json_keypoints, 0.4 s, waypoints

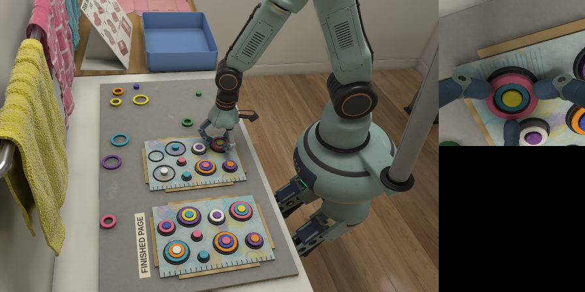R 302 -99 34, 1 0 -100, 78 63 1, 48, tips 0 -32 134, 27 16 134, -28 16 133. Base. Camera 638 716 839, -28 -68 -68, -95 30 9
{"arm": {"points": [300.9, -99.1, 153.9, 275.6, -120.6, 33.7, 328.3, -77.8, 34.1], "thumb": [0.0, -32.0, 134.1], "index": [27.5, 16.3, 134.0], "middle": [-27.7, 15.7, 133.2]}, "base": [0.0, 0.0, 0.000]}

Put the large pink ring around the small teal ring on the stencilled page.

{"arm": {"points": [300.9, -99.0, 145.4, 281.4, -115.9, 25.2, 322.5, -82.5, 25.6], "thumb": [0.0, -28.3, 132.3], "index": [22.7, 13.8, 131.9], "middle": [-21.6, 13.7, 131.2]}, "base": [-0.1, 0.0, 0.000]}
